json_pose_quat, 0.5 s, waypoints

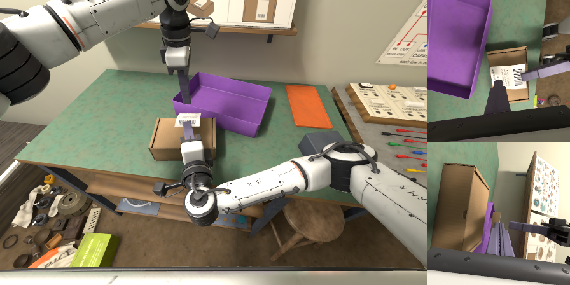R 501 79 146, 97 22 -14, 14 1 99, 0. L 580 84 185, 0 0 -100, -100 -2 0, 0. Base. Head 0 52. Camera 145 0 516, 62 0 -78, 0 -100 0
{"right": {"position": [0.501, 0.079, 0.146], "rotation": [0.405, 0.477, 0.583, 0.518], "gripper": 0.000}, "left": {"position": [0.580, 0.084, 0.185], "rotation": [0.000, 0.715, -0.700, 0.000], "gripper": 0.000}, "base": [0.000, 0.000, 0.000], "head": [-0.001, 0.902]}

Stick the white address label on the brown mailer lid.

{"right": {"position": [0.496, 0.078, 0.115], "rotation": [0.404, 0.477, 0.583, 0.519], "gripper": 0.005}, "left": {"position": [0.580, 0.084, 0.159]}}
